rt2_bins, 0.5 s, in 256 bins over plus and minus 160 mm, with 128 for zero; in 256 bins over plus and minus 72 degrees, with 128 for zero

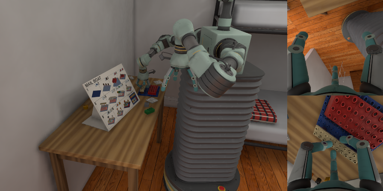R 433 -386 44, -6 -33 -94, 18 92 -34, 30, tips 0 -16 140, 25 8 145, -25 8 145. L 299 286 343, 0 0 -100, 0 -100 0, 142, tips 0 82 147, 71 -41 147, -71 -41 147. Base. Camera 482 1143 714, -3 -90 -44, -100 2 2

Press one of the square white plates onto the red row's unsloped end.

0 129 129 134 128 128 128 173 128 121 131 127 132 128 128 131 129 128 128 128 128 128 128 0 128 128 128 128 128 128 128 128 128 128 128 128
